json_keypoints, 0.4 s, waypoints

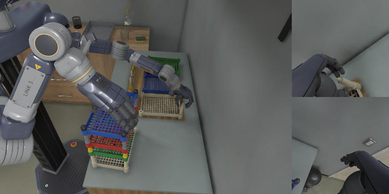R 561 -209 525, 0 0 -100, 100 0 0, 96, tips 15 -12 123, 21 106 124, 4 106 125, -13 107 122, -28 104 102. L 733 279 125, 0 0 -100, -97 -25 0, 32, tips 15 -23 125, 24 -70 125, 6 -70 125, -10 -41 64, -22 -40 57. Base. Camera 733 -520 945, -19 68 -71, 95 30 4
{"right": {"points": [560.9, -209.3, 644.6, 502.6, -209.2, 524.7, 618.6, -209.2, 524.5], "thumb": [14.9, -12.0, 123.1], "index": [21.1, 105.6, 124.2], "middle": [3.9, 106.3, 125.3], "ring": [-12.5, 106.7, 121.6], "little": [-28.1, 104.4, 102.2]}, "left": {"points": [732.5, 279.4, 244.9, 707.8, 272.6, 124.8, 758.0, 285.7, 124.9], "thumb": [15.1, -23.3, 124.6], "index": [23.7, -70.0, 125.1], "middle": [5.9, -70.4, 125.3], "ring": [-9.7, -40.5, 63.7], "little": [-21.9, -40.2, 56.9]}, "base": [0.0, 0.0, 0.000]}

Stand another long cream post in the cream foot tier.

{"right": {"points": [560.7, -209.3, 644.6, 502.6, -209.2, 524.7, 618.6, -209.2, 524.5]}, "left": {"points": [733.3, 279.4, 249.2, 708.5, 272.6, 129.2, 758.8, 285.7, 129.3], "thumb": [15.3, -23.1, 124.7], "index": [23.7, -70.1, 125.1], "middle": [5.8, -70.5, 125.3], "ring": [-9.7, -40.5, 65.7], "little": [-21.7, -39.8, 58.9]}, "base": [0.0, 0.1, 0.000]}
